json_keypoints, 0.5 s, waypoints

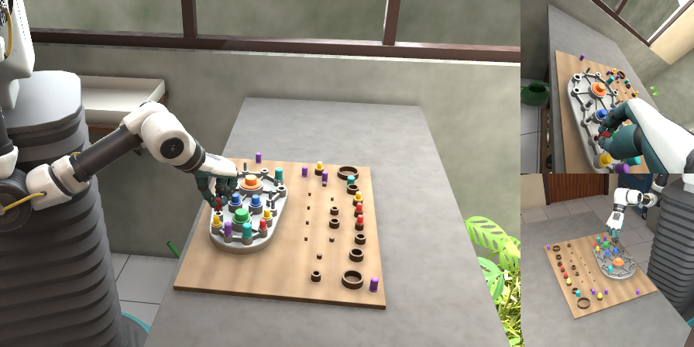R 395 -214 90, 5 2 -100, 92 38 5, 2, tips 16 38 124, 24 55 125, 6 57 125, -10 43 55, -22 42 50. Base. Camera 205 -1111 687, 26 82 -50, 95 -30 0
{"arm": {"points": [389.1, -216.0, 210.2, 384.9, -218.3, 89.8, 405.6, -209.8, 91.0], "thumb": [15.5, 38.4, 124.4], "index": [24.3, 54.9, 125.3], "middle": [6.3, 56.7, 125.5], "ring": [-10.0, 43.4, 55.4], "little": [-21.8, 42.0, 50.4]}, "base": [0.0, 0.0, 0.000]}

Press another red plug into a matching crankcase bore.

{"arm": {"points": [389.0, -214.8, 193.9, 385.7, -216.6, 73.6, 404.2, -209.0, 74.6], "thumb": [15.8, 55.4, 118.2], "index": [22.0, 46.3, 121.8], "middle": [5.9, 47.4, 121.2], "ring": [-10.3, 42.8, 55.5], "little": [-21.3, 41.7, 51.1]}, "base": [-0.1, 0.0, 0.000]}
